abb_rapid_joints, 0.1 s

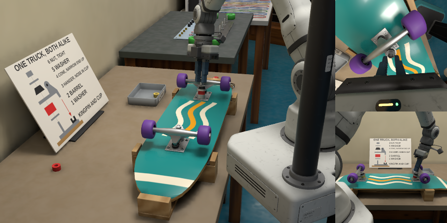R joints -2 36 101 13 55 66, 561 61 966, -19 17 -97, -94 -32 13, 18. Torso joints 553. Base. Camera -651 718 1489, 83 -36 -43, -41 -91 -3
MoveAbsJ [-2.4,35.7,101.3,12.6,54.7,65.9], vmax, fine, tool0;
g_MoveTo 18.0;
Set_torso [553.1];
Set_base [0.0,0.0,0.0];

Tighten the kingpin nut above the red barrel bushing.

MoveAbsJ [-2.1,35.3,101.8,12.7,54.4,40.2], vmax, fine, tool0;
Set_base [-0.1,0.0,0.0];
